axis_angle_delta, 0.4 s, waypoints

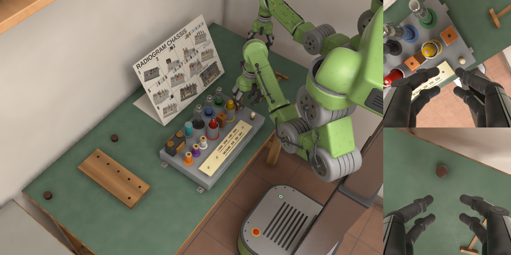R 554 -376 94, -1 1 -100, -93 -37 1, 43, tips 19 -30 147, 18 29 146, -18 29 147, -18 -29 147. L 379 30 200, 0 -1 -100, -60 -80 0, 25, tips 18 20 146, 18 -21 146, -18 -19 146, -18 20 146. Base. Camera -32 921 1341, 35 -47 -81, -79 -61 1

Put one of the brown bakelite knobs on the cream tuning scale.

right position: 2.3 -3.2 -4.5; rotation: -0.02 -0.03 1.00 12.9; gripper: 4.4; thumb: 0.0 0.0 0.0; index: 0.0 0.1 0.0; middle: 0.0 0.1 0.0; ring: 0.0 -0.1 0.0
left position: 7.3 8.9 2.5; rotation: 0.02 0.02 1.00 20.9; gripper: 2.5; thumb: 0.0 0.0 0.0; index: 0.0 0.0 0.0; middle: 0.0 0.0 0.0; ring: 0.0 0.0 0.0
base: 0.0 0.0 0.0
